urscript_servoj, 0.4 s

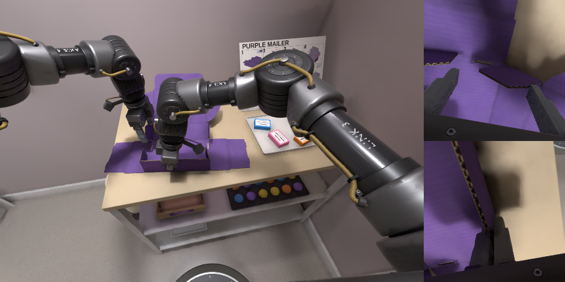R joints 94 -10 -106 78 -63 7 92, 488 116 879, 1 21 -98, -100 4 0, 3. L joints 103 17 -117 73 -70 18 53, 624 207 925, 2 0 -100, 100 -5 2, 88. Torso joints 716. Base. Head -4 49. Camera 125 -6 1409, 66 -4 -75, -7 -100 0
servoj([1.6326, -0.1763, -1.8482, 1.3686, -1.0916, 0.1145, 1.6131]) # right
rq_move(249) # right
servoj([1.7926, 0.3054, -2.0505, 1.2767, -1.2174, 0.3057, 0.9257]) # left
rq_move(51) # left
set_torso([0.716])
set_base([0.000, 0.000, 0.0000])
set_head([-0.0653, 0.8487])

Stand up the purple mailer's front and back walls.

servoj([1.6163, -0.1845, -1.8620, 1.3420, -1.0845, 0.1125, 1.6065]) # right
rq_move(255) # right
servoj([1.7914, 0.3767, -2.0072, 1.4588, -1.2407, 0.2547, 1.0230]) # left
rq_move(54) # left
set_torso([0.715])
set_base([0.000, 0.000, -0.0001])
